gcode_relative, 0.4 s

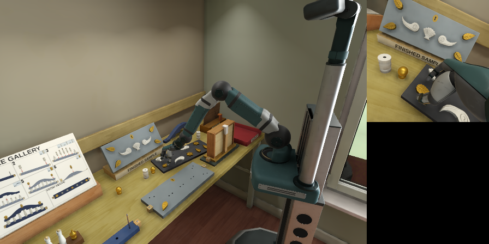R 676 4 48, 14 29 -95, 90 -43 0, 26, tips 15 18 124, 15 75 126, 7 43 74. Base. Camera 116 977 833, 36 -83 -42, -92 -38 -4

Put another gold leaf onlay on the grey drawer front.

G91 G1 X0.4 Y0.0 Z-16.5 A0.0 B0.0 C0.0 S16.7
M100 (thumb) 0.2 4.4 0.0
M100 (index) 0.1 -7.7 0.1
